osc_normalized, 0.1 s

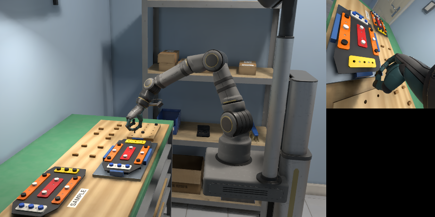R 499 -69 74, 0 -1 -100, 71 70 0, 5, tips 14 27 90, 15 50 92, 6 38 53. Base. Camera 155 1283 608, 15 -94 -30, -99 -16 1

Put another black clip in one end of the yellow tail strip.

[0.024, 0.068, -0.014, 0.005, 0.003, -0.001, 1.00, 0.000, 0.000, 0.000, 0.000, 0.000, 0.000, 0.000, 0.000, 0.000, 0.000, 0.000, 0.000]
